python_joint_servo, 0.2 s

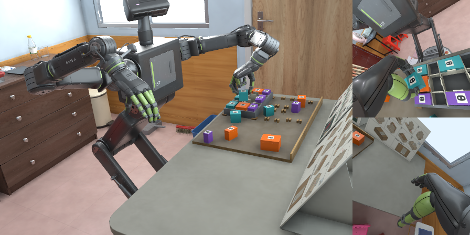R joints 35 106 -8 110 102 -75 18, 377 -442 251, 0 0 -100, 100 0 0, 96, tips 15 -12 123, 21 106 124, 4 106 125, -13 107 122, -28 104 102. L joints 98 37 -91 87 132 -100 -98, 409 147 119, 1 0 -100, 89 45 1, 35, tips 15 -22 124, 24 -72 125, 6 -72 125, -10 -41 57, -22 -41 51. Torso joints 340. Camera 1075 -1122 658, -58 70 -41, 79 60 -10
right.servo_j([0.607, 1.852, -0.144, 1.926, 1.780, -1.306, 0.312])
right.gripper.move(0.096)
right.move_thumb(0.015, -0.012, 0.123)
right.move_index(0.021, 0.106, 0.124)
right.move_middle(0.004, 0.106, 0.125)
right.move_ring(-0.013, 0.107, 0.122)
right.move_little(-0.028, 0.104, 0.102)
left.servo_j([1.708, 0.646, -1.590, 1.517, 2.308, -1.754, -1.716])
left.gripper.move(0.035)
left.move_thumb(0.015, -0.022, 0.124)
left.move_index(0.024, -0.072, 0.125)
left.move_middle(0.006, -0.072, 0.125)
left.move_ring(-0.010, -0.041, 0.057)
left.move_little(-0.022, -0.041, 0.051)
torso.move(0.340)

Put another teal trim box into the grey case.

right.servo_j([0.604, 1.851, -0.141, 1.925, 1.780, -1.306, 0.312])
left.servo_j([1.694, 0.707, -1.569, 1.663, 2.290, -1.861, -1.846])
left.gripper.move(0.021)
left.move_thumb(0.016, -0.030, 0.123)
left.move_index(0.023, -0.068, 0.125)
left.move_middle(0.006, -0.069, 0.124)
left.move_ring(-0.010, -0.042, 0.056)
left.move_little(-0.021, -0.041, 0.051)
